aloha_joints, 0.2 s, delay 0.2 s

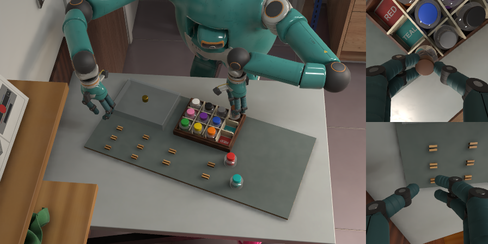R joints 104 55 -61 76 93 -97 -48, 596 -179 145, -1 8 -100, -5 100 8, 21, tips 0 -20 145, 12 19 146, -12 18 146. L joints 88 78 -54 140 -85 92 -49, 344 199 98, 0 -1 -100, -66 -75 0, 18, tips 0 17 145, 12 -18 146, -12 -18 146. Torso joints 408. Base. Camera 1479 630 1577, -53 -30 -79, -45 89 -3
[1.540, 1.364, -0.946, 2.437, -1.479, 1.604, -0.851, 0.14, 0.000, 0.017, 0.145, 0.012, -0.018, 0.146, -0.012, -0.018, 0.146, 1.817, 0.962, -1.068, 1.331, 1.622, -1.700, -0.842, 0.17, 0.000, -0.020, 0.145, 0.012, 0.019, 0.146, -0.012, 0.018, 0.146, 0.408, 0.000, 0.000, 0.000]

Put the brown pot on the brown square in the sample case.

[1.480, 1.347, -0.982, 2.445, -1.568, 1.574, -0.848, 0.03, 0.000, 0.007, 0.141, 0.012, -0.011, 0.143, -0.012, -0.011, 0.144, 1.817, 0.962, -1.068, 1.331, 1.622, -1.700, -0.842, 0.17, 0.000, -0.021, 0.145, 0.012, 0.019, 0.146, -0.012, 0.019, 0.146, 0.408, 0.000, 0.000, 0.000]
